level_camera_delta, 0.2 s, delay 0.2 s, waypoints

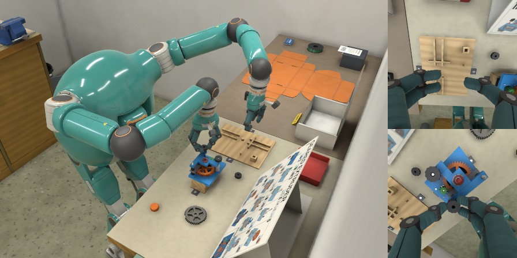R 42 803 880, 0 100 0, -95 0 -31, 16, tips 0 -17 145, 12 16 146, -12 17 146. L 221 797 990, 0 100 0, -51 0 -86, 36, tips 0 27 129, 12 -25 131, -12 -26 130. Base. Camera 1783, 0 64 77, 100 -1 0

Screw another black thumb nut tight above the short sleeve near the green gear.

R500504500501500500486t500511496i500491497m500491497 L500499501500500500501t500500500i500501500m500500501 B500499500
